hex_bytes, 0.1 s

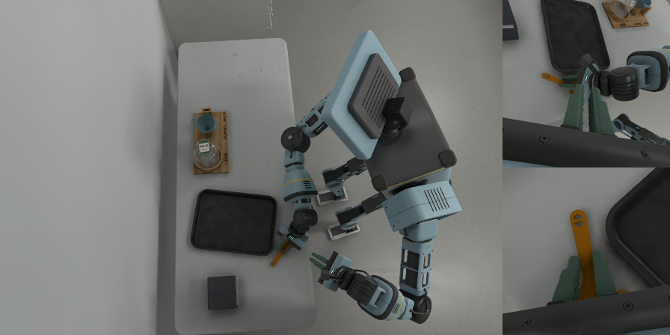R 116 1539 207, -36 81 -46, -79 -1 61, 18. L 202 1271 143, -53 68 50, 49 -24 84, 8. Base. Camera 1562, -1 94 35, 100 1 0

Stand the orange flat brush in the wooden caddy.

85580A7578137D9884FFF800800800800800800EA7800800800
